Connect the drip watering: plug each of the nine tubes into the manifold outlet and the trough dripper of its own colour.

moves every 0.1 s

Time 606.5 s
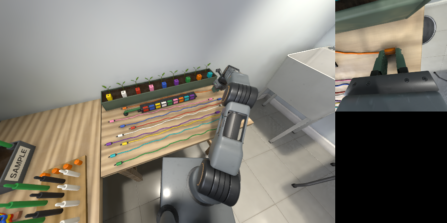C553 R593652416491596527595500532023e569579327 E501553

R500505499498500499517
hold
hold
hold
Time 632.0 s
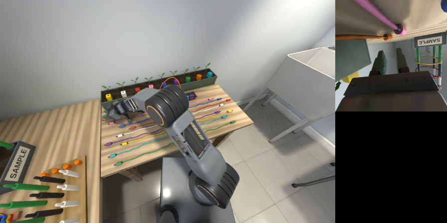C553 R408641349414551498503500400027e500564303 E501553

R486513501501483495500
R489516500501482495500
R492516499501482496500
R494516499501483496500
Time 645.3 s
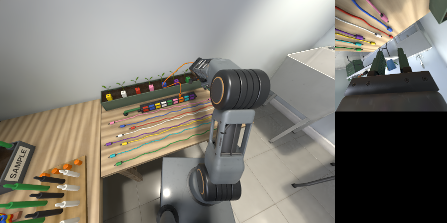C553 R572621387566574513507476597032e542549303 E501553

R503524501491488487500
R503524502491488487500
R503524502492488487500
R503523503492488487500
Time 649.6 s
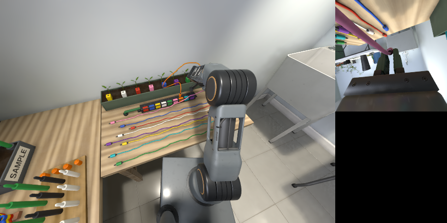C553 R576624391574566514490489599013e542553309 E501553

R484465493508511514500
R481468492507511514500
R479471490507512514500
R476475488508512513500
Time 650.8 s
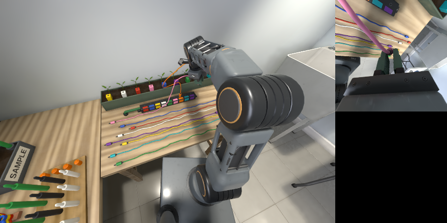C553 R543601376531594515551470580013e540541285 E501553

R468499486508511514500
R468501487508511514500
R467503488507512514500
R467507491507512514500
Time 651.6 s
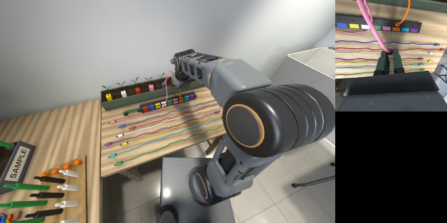C553 R518608371501595532584482551013e539539276 E501553

R494530517508511514500
R497533517508511514500
R498533516508511513500
R498532513506510511500
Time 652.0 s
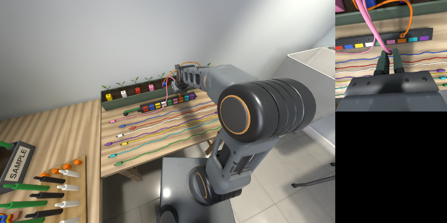C553 R516620377490590542592493537013e539540282 E501553

R498528509505507509500
R499523507503504505500
R499518505
R499509503
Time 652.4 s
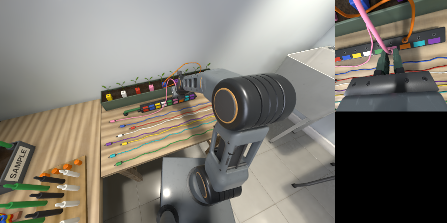C553 R516631381485586548596501529013e538542288 E501553

hold
hold
hold
hold
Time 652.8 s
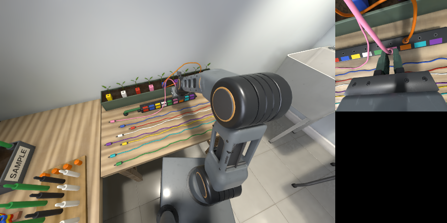C553 R515632381485587548596500529013e538542288 E501553

hold
hold
R498507505
R496513510501500499500
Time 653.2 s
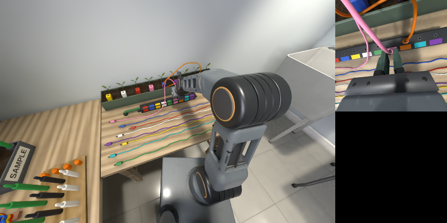C553 R515633382485586548596500529013e537543290 E501553

R496514510
R498510505
R500506503
R500505502
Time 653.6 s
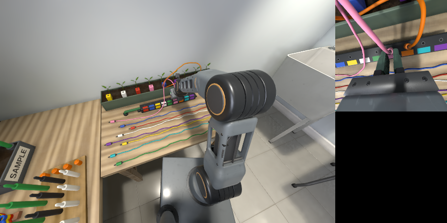C553 R514638385486586549596499529013e536544294 E501553

R500506501
R500507500
hold
hold
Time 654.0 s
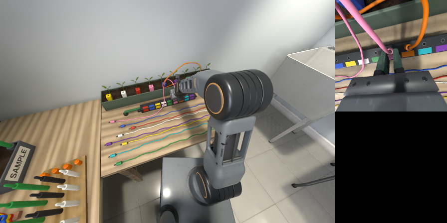C553 R514639385486586549596499529013e536545295 E501553

hold
hold
hold
hold
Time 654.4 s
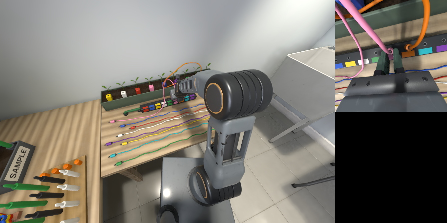C553 R514639385486586549596499529013e536545295 E501553

hold
R501507499498500499500
R501511498497500499500
R501514498496500499500
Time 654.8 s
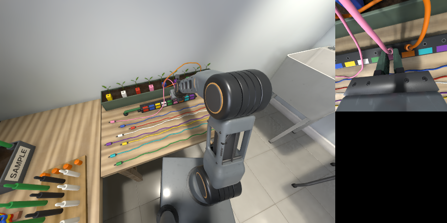C553 R514640385486586549596499529013e536545296 E501553

R501517498
R501520498495500499500
R501522498
R501521498495500498500
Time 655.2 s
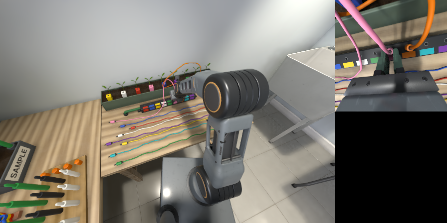C552 R514641386485586549596500529013e535546297 E501553

R501522498
hold
R501521498494500498500
R501516498495500499500
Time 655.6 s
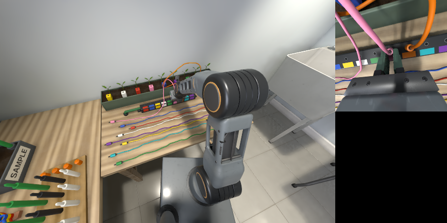C552 R514641386486586549596499529013e535546297 E501553

R501510498497500499500
R501504499498500499500
R501500499
R501499499499500499500
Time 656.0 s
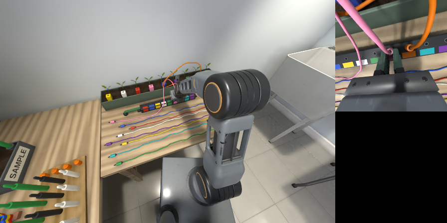C553 R514641385486586548596499529013e536545296 E501553

hold
R501499499500500500500
hold
hold
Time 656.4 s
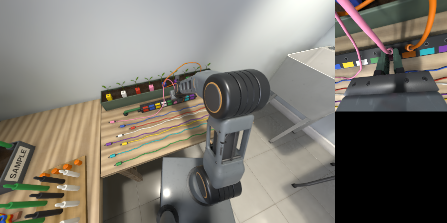C553 R514641385486586548596499529013e536545296 E501553

R501499499500500500519
hold
hold
hold
hold
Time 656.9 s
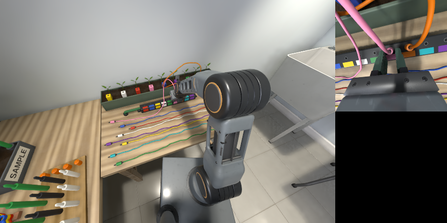C553 R514641385486586548596499529028e536545296 E501553

hold
R500499499
R502493494
R504485487
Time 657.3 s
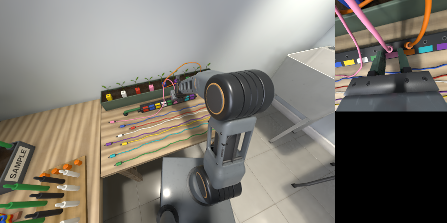C553 R515639383486586548596499529032e536545294 E501553

R506477480498502501500
R506472475495505503500
R507468471491508505500
R507465469487510506500
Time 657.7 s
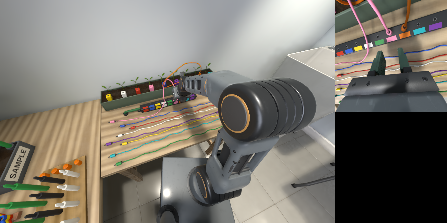C553 R517629374485589544597505523032e539540281 E501553

R504464467485511507500
R498466467485511507500
R484473468485512508500
R469481473485512508500
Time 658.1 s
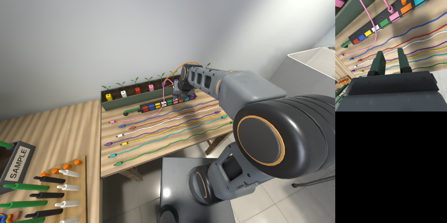C553 R514614359481595525598520502032e541538269 E501553

R459488478485512507500
R454492482485511507500
R451496486485511508500
R450499489484512508500
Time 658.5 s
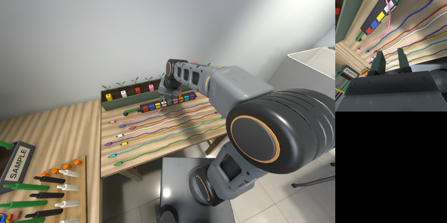C553 R495611352474596509594527480032e539538272 E501553

R450501490485512508500
R450502491485512508500
R450502492485512508500
R451503494485512508500
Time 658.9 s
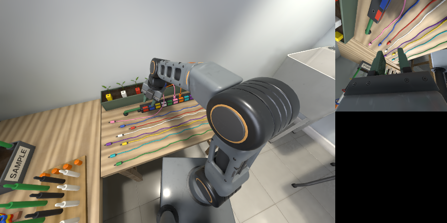C553 R475612349464593494586530458032e534540280 E501553

R450505494485512508500
R450506494485512509500
R451508495486512509500
R452509495486512508500
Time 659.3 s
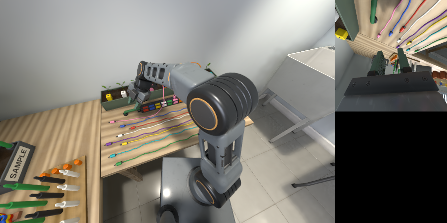C553 R455614346452586483573529438032e526544288 E501553

R453512495485512508500
R453515495485512508500
R455518495485512508500
R457522495485512508500
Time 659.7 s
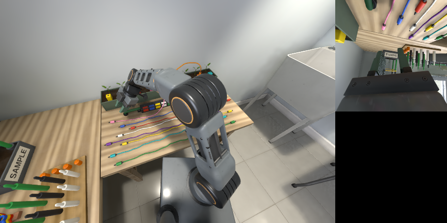C553 R439619345442578476561522424032e517549295 E501553

R460526495485512509500
R464530497486512508500
R472531498486512508500
R479531499486512508500
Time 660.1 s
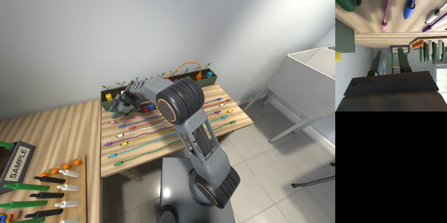C553 R424632343428563472543509410032e509557302 E501553

R486527500487511507500
R491522500489509506500
R496513500494506504500
hold
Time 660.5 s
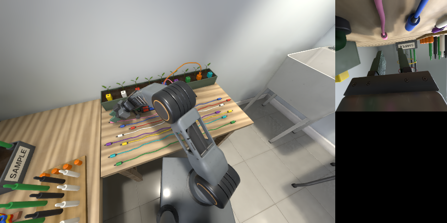C553 R420640343421554473533500405032e505562305 E501553

hold
hold
R495504501501502500491
R490508501502504500500
R488513501502506501500
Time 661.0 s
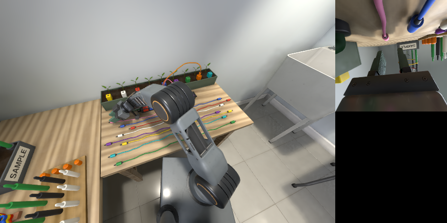C553 R418641343420555476530502405027e504563305 E501553

R490515501503506501500
R494515501503506501500
R496514501503506500500
R498512501502504500500
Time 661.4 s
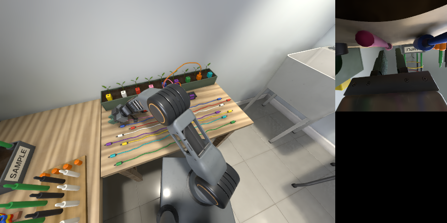C553 R415647344418555485522506403023e502565305 E501553

R499510500
hold
hold
hold
R501502500500500500477
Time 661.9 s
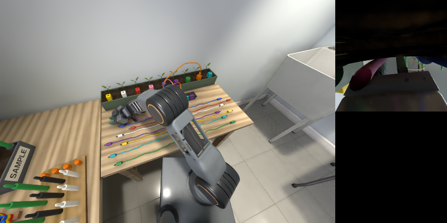C553 R415650344417555486520507402023e501566306 E501553

hold
hold
hold
hold
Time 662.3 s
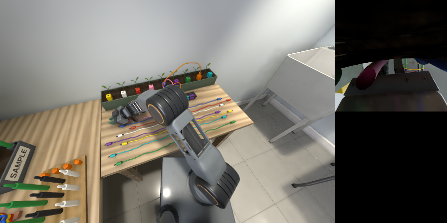C553 R415650343417554486521506402014e501566306 E501553

hold
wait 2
R502492502
R504482503
R506470504503497498500
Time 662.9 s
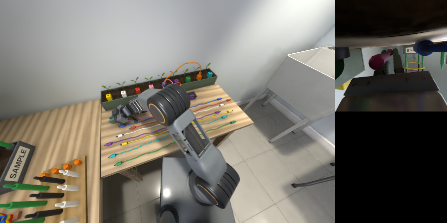C553 R416646344417555487520507402013e502564305 E501553

R508464505506494496500
R510458507510491494500
R511456507512489493500
R511455508514488492500
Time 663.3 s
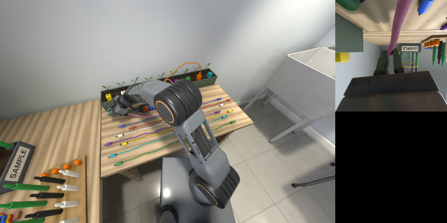C553 R420630346423562485533517407013e508557300 E501553

R512455509514488492500
R513455511514488492500
R514456512514488492500
R515457512514488492500
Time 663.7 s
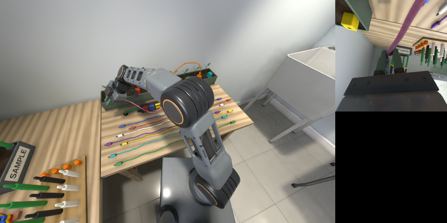C553 R425611351434574486551530419013e513552297 E501553

R516459513513488493500
R517460515513488493500
R519462517513489492500
R521463519514488492500
